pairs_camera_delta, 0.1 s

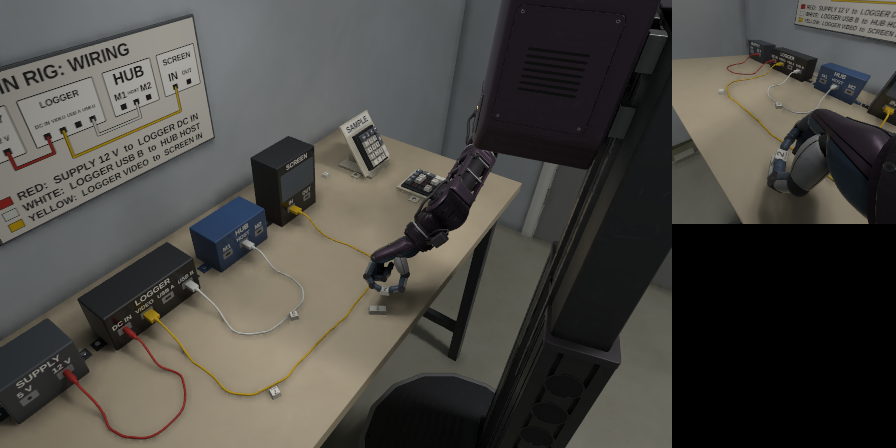R 91 133 916, -13 98 15, -97 -16 19, 7, tips 14 22 90, 16 48 92, 5 36 60, -9 34 54, -18 33 49. Base. Camera 730, 0 -78 -63

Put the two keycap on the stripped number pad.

position x=+19 y=-30 z=+39 rotation rx=-0.1 ry=+10.7 rz=+8.7 grip=-1 thumb thumb_x=+0 thumb_y=+1 thumb_z=-1 index index_x=+0 index_y=-2 index_z=-1 middle middle_x=+0 middle_y=+0 middle_z=+0 ring ring_x=+0 ring_y=+0 ring_z=+0 little little_x=+0 little_y=+0 little_z=+0 | base forward=+0 left=+0 turn_left=+0.0
